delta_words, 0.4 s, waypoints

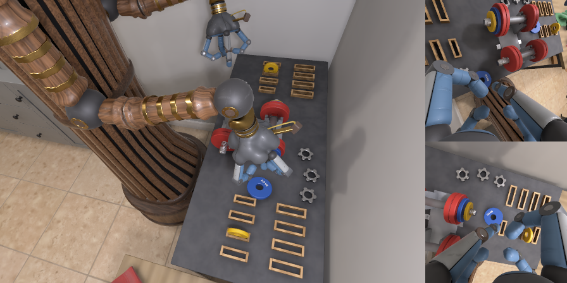R 90 634 317, 29 95 -8, -68 15 -71, 15, tips 0 0 179, 34 0 132, 0 34 132, -34 0 132. L 6 634 785, 14 84 -52, 22 -54 -81, 13, tips 0 0 178, 33 0 133, 0 -33 132, -34 0 133. Base. Camera 1621, -8 84 54, 100 9 0

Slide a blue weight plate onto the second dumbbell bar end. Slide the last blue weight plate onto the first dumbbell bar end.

R down 53 open 1t500500500i500500500m500500500r500500501 L left 1 down 53 open 1t500500500i501500499m500499500r500500499 B500500500
